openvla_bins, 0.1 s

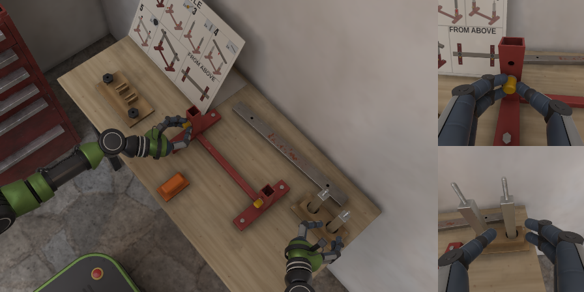R 281 229 1143, 66 -31 69, 64 71 -29, 42, tips 0 -30 146, 12 29 147, -12 29 147. L -103 -58 1325, 65 -45 61, 68 70 -21, 9, tips 0 14 144, 12 -13 145, -12 -12 146. Base. Camera 1270, 4 -41 -91

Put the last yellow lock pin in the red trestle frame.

128 128 128 128 128 128 85 128 128 128 128 128 128 128 128 128 128 128 128 128 128 128 0 128 128 128 128 128 128 128 128 128 128 128 128
